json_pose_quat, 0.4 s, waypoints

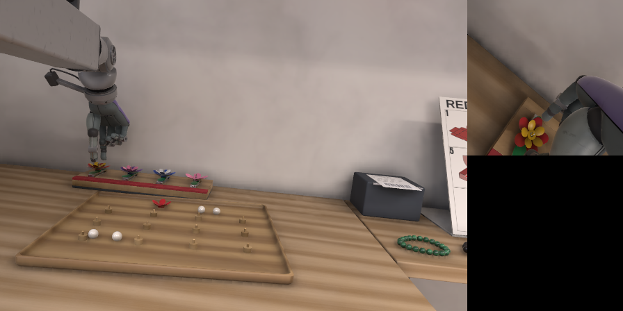R 891 247 66, -13 -2 -99, 98 17 -14, 22, tips 15 19 122, 15 76 123, 6 36 87, -8 32 78, -18 32 70. Base. Camera 147 -200 225, 97 18 -16, 20 -98 9
{"arm": {"position": [0.891, 0.247, 0.066], "rotation": [0.045, -0.644, -0.762, 0.051], "gripper": 0.022, "thumb": [0.015, 0.019, 0.122], "index": [0.015, 0.076, 0.123], "middle": [0.006, 0.036, 0.087], "ring": [-0.008, 0.032, 0.078], "little": [-0.018, 0.032, 0.070]}, "base": [0.000, 0.000, 0.000]}

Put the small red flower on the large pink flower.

{"arm": {"position": [0.820, 0.122, 0.083], "rotation": [0.033, -0.778, -0.627, 0.028], "middle": [0.006, 0.036, 0.086], "ring": [-0.008, 0.032, 0.077], "little": [-0.018, 0.033, 0.070]}}
